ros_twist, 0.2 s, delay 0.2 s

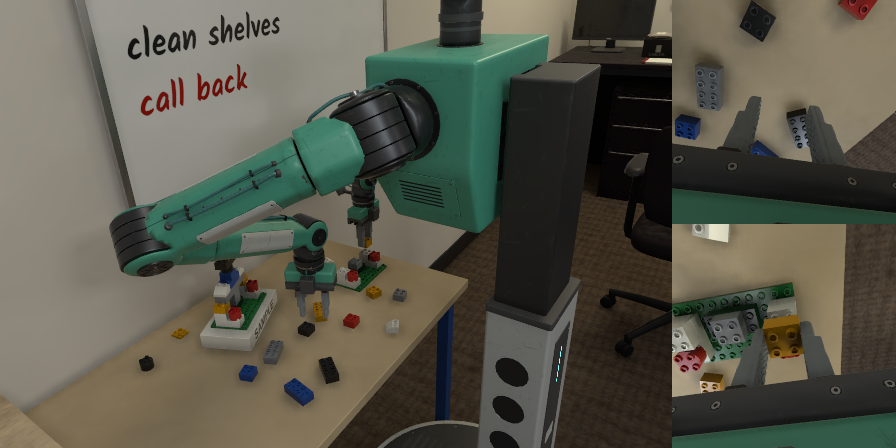R 462 -245 84, 0 1 -100, 8 -100 -1, 31. L 324 153 112, 1 0 -100, -88 -47 0, 44. Base. Camera -375 888 817, 58 -69 -43, -79 -62 -6

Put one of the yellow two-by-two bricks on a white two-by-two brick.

right_twist: {linear: {x: 0.002, y: -0.001, z: -0.004}, angular: {x: 0.00, y: 0.00, z: 0.00}}
right_gripper: {position: 0.021}
left_twist: {linear: {x: 0.000, y: 0.000, z: 0.000}, angular: {x: 0.00, y: 0.00, z: 0.00}}
left_gripper: {position: 0.044}
cmd_vel: {linear: {x: 0.000, y: 0.000}, angular: {z: 0.00}}
